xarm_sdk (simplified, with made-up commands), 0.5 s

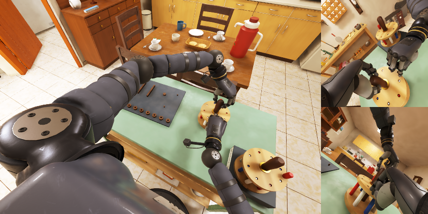R 551 82 95, 70 24 -67, 63 22 74, 0, tips 21 44 80, 18 41 122, 6 44 75, -10 40 66, -23 39 60. L 619 83 155, 1 0 -100, -2 100 0, 23, tips 16 -27 124, 24 -65 125, 6 -65 125, -10 -42 56, -22 -42 51. Base. Head 39 52. Camera 107 47 673, 48 38 -79, 63 -78 0
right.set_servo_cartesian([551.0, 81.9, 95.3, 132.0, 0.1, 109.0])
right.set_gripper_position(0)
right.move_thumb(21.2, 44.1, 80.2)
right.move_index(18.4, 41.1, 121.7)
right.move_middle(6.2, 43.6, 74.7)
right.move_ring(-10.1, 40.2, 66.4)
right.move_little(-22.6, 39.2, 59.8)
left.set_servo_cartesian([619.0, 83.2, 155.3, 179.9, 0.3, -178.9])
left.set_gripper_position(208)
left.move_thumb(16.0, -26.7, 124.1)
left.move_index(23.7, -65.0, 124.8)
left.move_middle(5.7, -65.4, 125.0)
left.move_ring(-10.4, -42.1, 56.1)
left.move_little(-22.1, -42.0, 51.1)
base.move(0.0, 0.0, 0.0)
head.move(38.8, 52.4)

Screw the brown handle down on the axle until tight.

right.set_servo_cartesian([551.4, 81.3, 92.6, 132.2, 0.1, 109.0])
right.move_thumb(20.9, 43.8, 80.4)
right.move_index(18.5, 37.4, 120.1)
right.move_middle(6.4, 43.0, 74.8)
right.move_ring(-10.2, 40.6, 66.9)
right.move_little(-22.3, 38.3, 60.5)
left.set_servo_cartesian([620.4, 83.0, 155.2, 180.1, 0.1, -193.5])
left.set_gripper_position(244)
left.move_thumb(16.3, -24.0, 124.2)
left.move_index(23.7, -68.4, 125.2)
left.move_middle(5.7, -68.6, 125.1)
left.move_ring(-10.4, -41.2, 56.1)
left.move_little(-21.7, -42.0, 50.9)
base.move(0.1, 0.0, 0.0)
